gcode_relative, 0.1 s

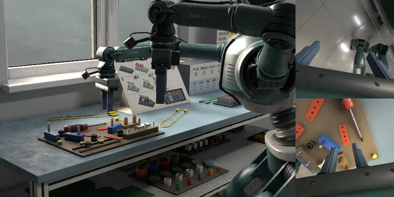R 583 -153 95, -1 0 -100, 59 -80 0, 35. L 348 370 259, 0 0 -100, 0 -100 0, 110. Base. Camera 300 1456 475, 7 -98 -21, -100 -8 1

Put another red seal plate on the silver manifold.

T1 G91 G1 X0.6 Y0.8 Z-0.8 A-0.1 B0.2 C0.2 S34.8
